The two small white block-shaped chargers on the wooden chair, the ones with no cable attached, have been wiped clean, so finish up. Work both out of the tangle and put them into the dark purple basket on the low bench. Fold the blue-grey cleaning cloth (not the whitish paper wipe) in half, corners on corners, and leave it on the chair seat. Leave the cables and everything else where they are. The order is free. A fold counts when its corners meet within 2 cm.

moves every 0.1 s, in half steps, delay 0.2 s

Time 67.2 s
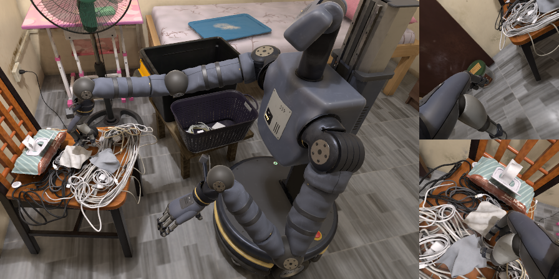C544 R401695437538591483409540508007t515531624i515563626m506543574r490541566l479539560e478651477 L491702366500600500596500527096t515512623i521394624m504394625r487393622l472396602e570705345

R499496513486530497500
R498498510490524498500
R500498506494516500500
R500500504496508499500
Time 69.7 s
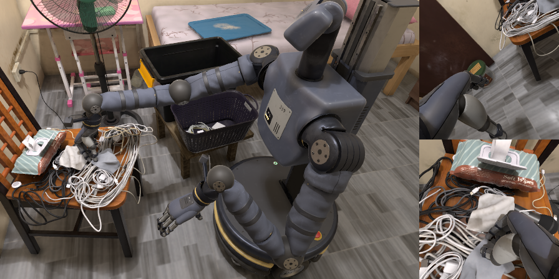C544 R403708431531586459416545531007t515531624i515563626m506543574r490541566l479539560e482662478 L491702366500600500596500527096t515512623i521394624m504394625r487393622l472396602e570705345

R503504499t500505500i501493500
Rt500505500i501493499
Rt500505500i501493499
Rt500505500i501493499
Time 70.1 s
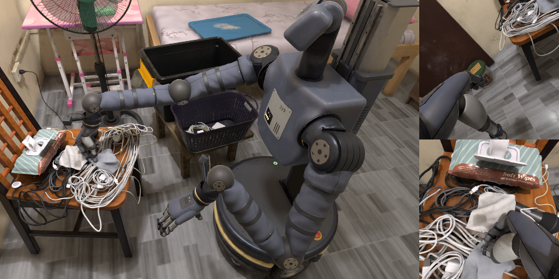C544 R403709430533583455419550530000t515535624i516558626m506543574r490541566l479539560e481661478 L491702366500600500596500527096t515512623i521394624m504394625r487393622l472396602e570705345

R500500500t500506500i501494499
Rt500508499i501493498
Rt500509499i500496499
Rt500506498i500494498
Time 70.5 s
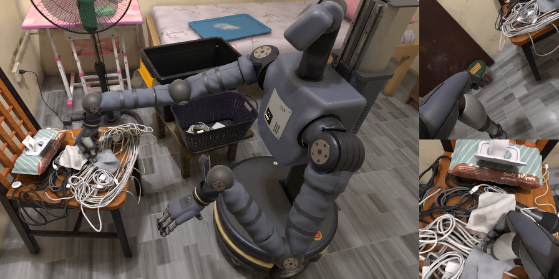C544 R403709430533583455419550530000t515538625i517554626m506543574r490541566l479539560e481661478 L491702366500600500596500527096t515512623i521394624m504394625r487393622l472396602e570705345

Rt501510496i502488496m500500498r500500498l500500498
R500498500t501512495i502485495m500500497r500500497l501500497
R500492500m500500497
R499484502m500500497r500500497l501501497
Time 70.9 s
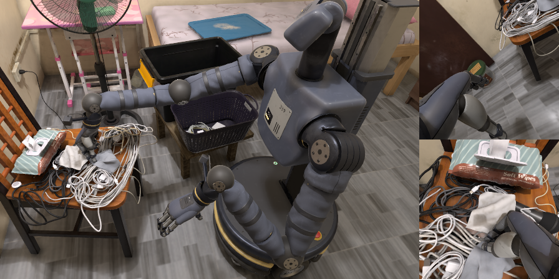C544 R403709430533583455419550530000t515539626i516554626m506543574r490541565l479539559e481661478 L491702366500600500596500527096t515512623i521394624m504394625r487393622l472396602e570705345

R501480503m500500497r500500497
R504480506i502488496m500500497l500500498
R506482507m500500497r500500497l500500498
R506482507m500500497l500500498
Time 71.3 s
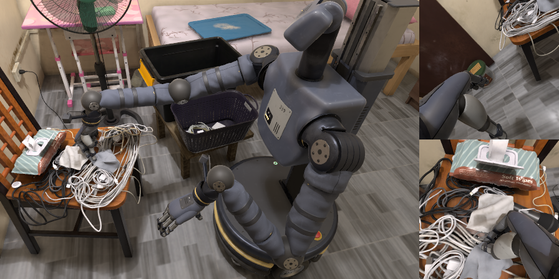C544 R403706431533583455419549530000t515538625i516553626m506543569r490541561l479540555e481661478 L491702366500600500596500527096t515512623i521394624m504394625r487393622l472396602e570705345

R503488503m500500497r500501497l500501498
Rm500500497l500501498
Rm500501498
Rm500501498r499501499l500501499
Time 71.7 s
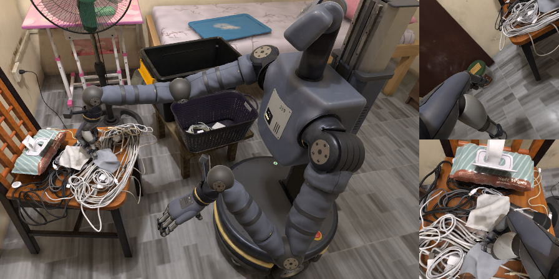C544 R404703432533583455419549530000t515538625i516552626m506543566r490541558l479540553e481662480 L491702366500600500596500527096t515512623i521394624m504394625r487393622l472396602e570705345

Rm500501499
Rr500501499l500501499
Rr500501499
hold
hold
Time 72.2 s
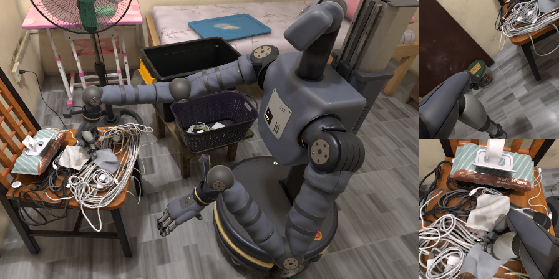C544 R404703432533583455419550530000t515538625i516552626m506545563r490542557l478542551e481661480 L491702366500600500596500527096t515512623i521394624m504394625r487393622l472396602e570705345

hold
hold
hold
hold
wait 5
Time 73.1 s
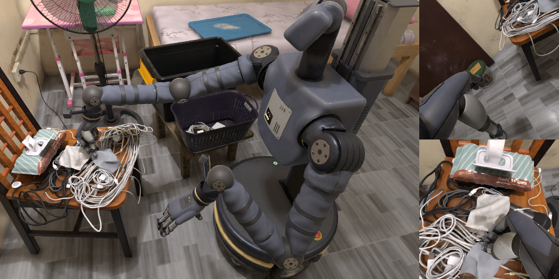C544 R404703432533583455419550530000t514538625i516552626m506545563r490543556l478542551e481661480 L491702366500600500596500527096t515512623i521394624m504394625r487393622l472396602e570705345

hold
hold
hold
hold
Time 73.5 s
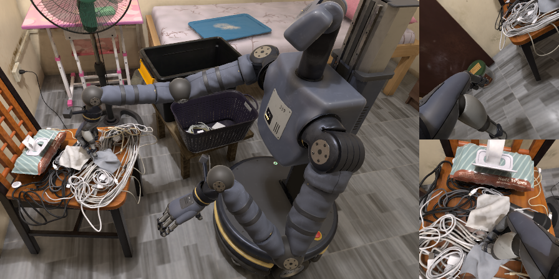C544 R404703432533583455419550530000t514538625i516552626m506545563r490543556l478542551e481661480 L491702366500600500596500527096t515512623i521394624m504394625r487393622l472396602e570705345

hold
hold
hold
hold
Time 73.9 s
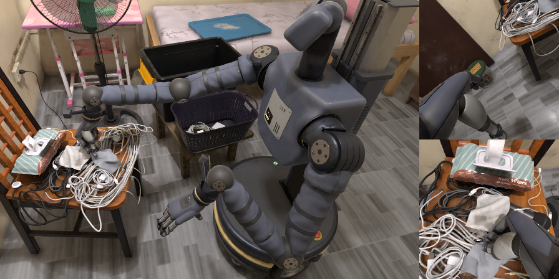C544 R404703432533583455419550530000t514538625i516552626m506545563r490543556l478542551e481661480 L491702366500600500596500527096t515512623i521394624m504394625r487393622l472396602e570705345

hold
hold
hold
hold
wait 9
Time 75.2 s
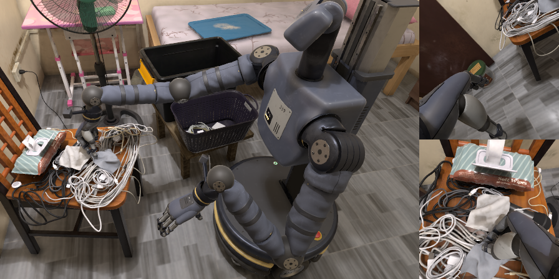C544 R404703432533583455419550530000t514538625i516552626m506545563r490543556l478542551e481661480 L491702366500600500596500527096t515512623i521394624m504394625r487393622l472396602e570705345

hold
hold
hold
hold
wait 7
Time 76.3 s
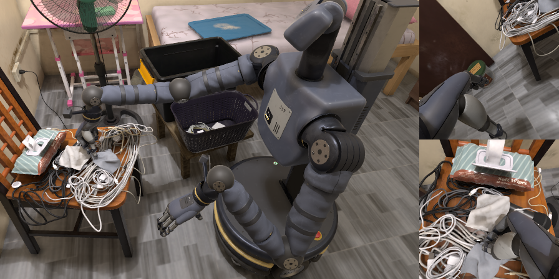C544 R404703432533583455419550530000t514538625i516552626m506545563r490543556l478542551e481661480 L491702366500600500596500527096t515512623i521394624m504394625r487393622l472396602e570705345

hold
hold
hold
hold
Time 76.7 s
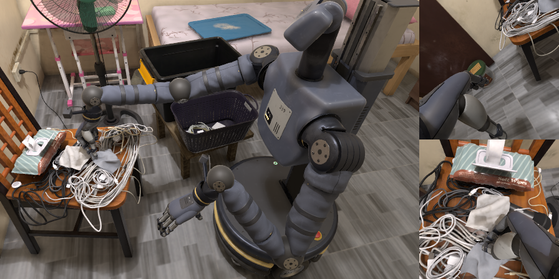C544 R404703432533583455419550530000t513538625i516552626m506545563r490543556l478542551e481661480 L491702366500600500596500527096t515512623i521394624m504394625r487393622l472396602e570705345

hold
hold
hold
hold
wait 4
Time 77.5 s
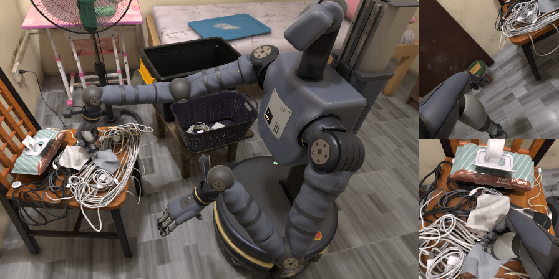C544 R404703432533583455419550530000t513539625i516552626m506545563r490543556l478542551e481661480 L491702366500600500596500527096t515512623i521394624m504394625r487393622l472396602e570705345

hold
hold
hold
hold
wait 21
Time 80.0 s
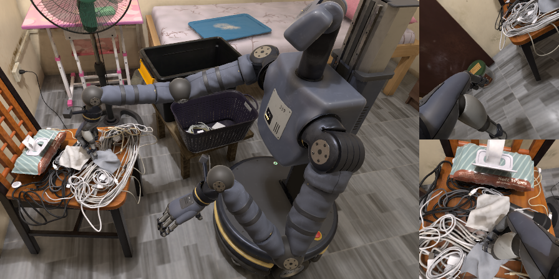C544 R404703432533583455419550530000t513539625i516552626m506545563r490543556l478542551e481661480 L491702366500600500596500527096t515512623i521394624m504394625r487393622l472396602e570705345

hold
hold
hold
hold
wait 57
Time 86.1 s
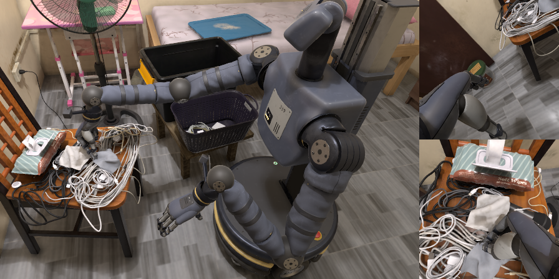C544 R404703432533583455419550530000t513539625i516552626m506545563r490543556l478542551e481661480 L491702366500600500596500527096t515512623i521394624m504394625r487393622l472396602e570705345

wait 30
R497500507
R493502512
R492502514
R494504510
R497508507
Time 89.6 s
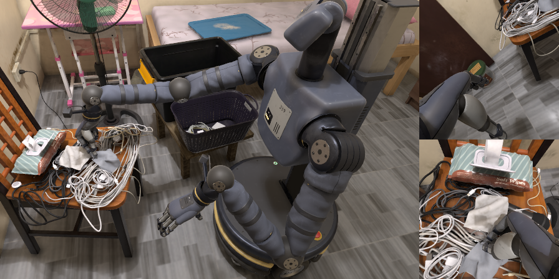C544 R403703433533583455419550530000t513539625i516552626m506545563r490543556l478542551e481661481 L491702366500600500596500527096t515512623i521394624m504394625r487393622l472396602e570705345

R499512504
R499514502
R500512500
R500508500
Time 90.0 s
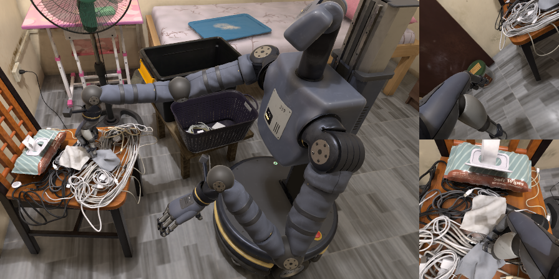C544 R402704435533583455419550530000t513539625i516552626m506545563r490543556l478542551e481661481 L491702366500600500596500527096t515512623i521394624m504394625r487393622l472396602e570705345

hold
hold
hold
hold
